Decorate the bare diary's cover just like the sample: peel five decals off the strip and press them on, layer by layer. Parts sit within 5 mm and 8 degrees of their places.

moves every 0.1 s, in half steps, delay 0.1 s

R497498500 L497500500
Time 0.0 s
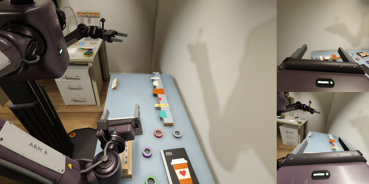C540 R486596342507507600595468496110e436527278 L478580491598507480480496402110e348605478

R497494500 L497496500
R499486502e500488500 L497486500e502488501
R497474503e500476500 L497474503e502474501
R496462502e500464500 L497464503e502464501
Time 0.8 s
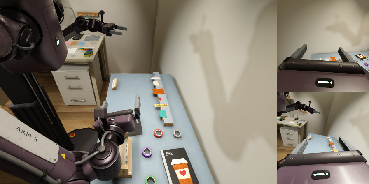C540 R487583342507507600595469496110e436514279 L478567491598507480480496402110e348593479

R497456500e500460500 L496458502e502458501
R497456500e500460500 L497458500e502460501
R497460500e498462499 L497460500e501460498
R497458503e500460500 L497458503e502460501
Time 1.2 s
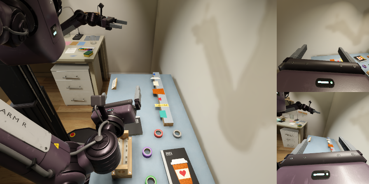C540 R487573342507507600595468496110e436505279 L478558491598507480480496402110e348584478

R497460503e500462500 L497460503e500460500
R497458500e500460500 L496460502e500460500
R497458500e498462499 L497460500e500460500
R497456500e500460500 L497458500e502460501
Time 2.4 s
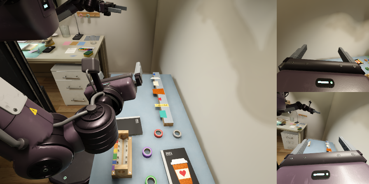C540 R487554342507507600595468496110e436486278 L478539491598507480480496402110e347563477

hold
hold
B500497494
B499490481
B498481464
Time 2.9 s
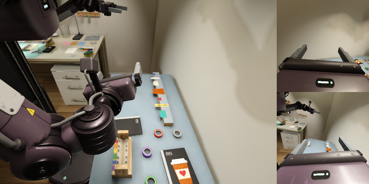C540 R485554339509507599595468494110e433486275 L481539489597507478478496403110e350563477

B496473449
B495467439
B495465434
B495466435
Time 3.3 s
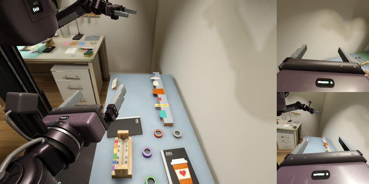C540 R474555306527507596592469477110e411486255 L495538454592507461461496408110e364563467

B496469440
B497475451
B497483465
B498491482
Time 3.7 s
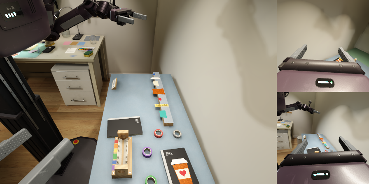C540 R459555281541507591587469463110e390485240 L503538424585507447448497415110e376563458

hold
hold
hold
hold
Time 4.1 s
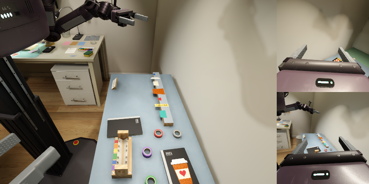C540 R458554282542507591587469463110e388485240 L504539425584507447447496415110e376563457

hold
hold
hold
hold
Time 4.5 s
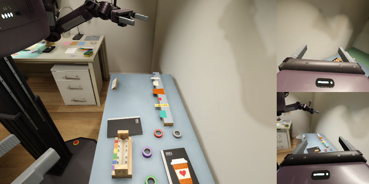C540 R458554280542507591587468462110e388486240 L503538423584507447447496415110e376563457

hold
hold
L500500500496500502500
L507504495492500507500
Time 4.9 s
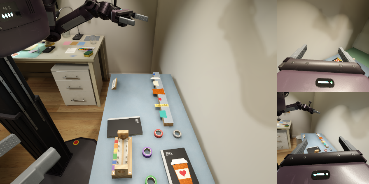C540 R458554281542507591587468462110e388486239 L504539423584507447447495415110e376563457

L514512489486500511500e518502509
L524520483478500518500e524502514
L530526475469500526500e532504518
L535536469464498532500e539504521
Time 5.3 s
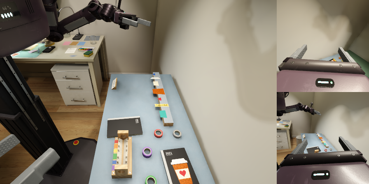C540 R458554281542507591587468462110e388486239 L509543419583510445449474418110e382564460

L539546462461498538500e545502524
L540558457459496544500e552500524
L539570455459492551500e555496527
L536584452459488557500e558492527
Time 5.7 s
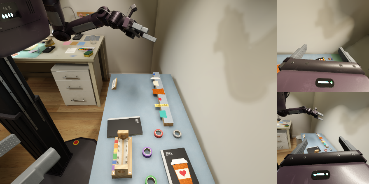C540 R458554281542507591587469462110e388486240 L518556409580520444467436431110e392564465

L531596455464484558500e560488528
L525610466468478562500e560484531
L516618480473472563500e560480531
L511624496478466559500e557476528
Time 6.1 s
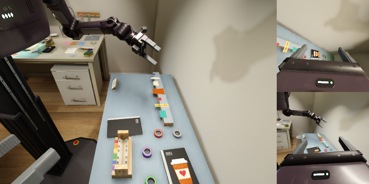C540 R458554281542507591587469462110e388485240 L525579401575542448512415449110e405561471

L503626515483462556500e553472527
L497622536488458550500e548470526
L493614556494454542500e544470525
L492604571497452536500e539470521
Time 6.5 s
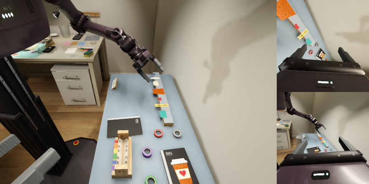C540 R458554281542507591587469462110e388485240 L525607408568565466557424468110e415554477

L490588579500452528500e535470518
L489574584504454521500e529474515
L489560581503460515500e523478513
L489544574504466511500e518482509
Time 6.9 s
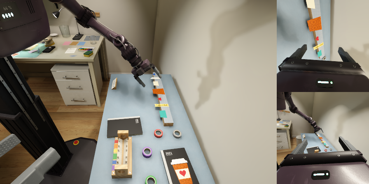C540 R458554281542507591587469462110e388485240 L523624425564577490576436491110e421548481

L492530561505474507500e515486507
L493520543503482503500e510490503
L495508522502490501500
L497502507
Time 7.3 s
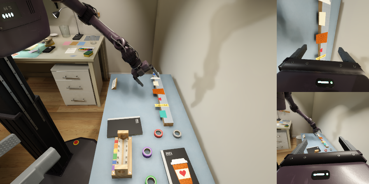C540 R458554281542507591587468462110e388485239 L522629435562579501579438501110e423545483

hold
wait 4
L496498502
hold
L497498503
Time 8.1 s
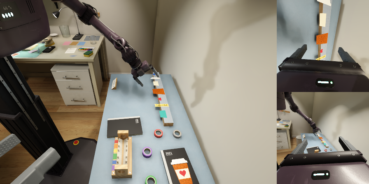C540 R458554281542507591587468462110e388485239 L522629435562579501579438501110e423545483

hold
hold
L502516501499500494460
L506536499499498489460
L508554499500498484460
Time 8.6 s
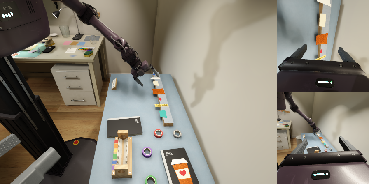C540 R458554281542507591587468462110e388485239 L522631435564577501577436501110e423547481

L510560500501498480500
L507550501501498480460
L504534501500498487460
L502518501501498493460
